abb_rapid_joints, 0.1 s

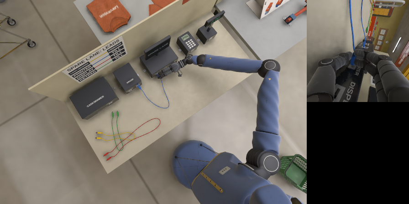R joints 93 58 -119 89 7 40 72, 902 -246 57, 28 92 -27, -4 29 96, 3, tips 0 -27 180, 15 -1 167, -15 0 168. Torso joints 565. Base. Camera 633 99 1339, 12 -12 -99, -69 -72 1
MoveAbsJ [93.5,57.6,-119.2,89.1,7.1,40.0,71.9], vmax, fine, tool0;
g_MoveTo 3.3;
Set_thumb [0.0,-26.7,180.2];
Set_index [15.2,-1.2,167.1];
Set_middle [-15.2,-0.4,168.1];
Set_torso [565.4];
Set_base [0.0,0.0,0.0];

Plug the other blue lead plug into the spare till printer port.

MoveAbsJ [93.2,57.0,-118.8,87.9,6.8,40.8,72.8], vmax, fine, tool0;
g_MoveTo 0.0;
Set_thumb [0.0,-12.7,176.2];
Set_index [15.2,-5.5,164.8];
Set_middle [-15.2,-14.7,159.0];
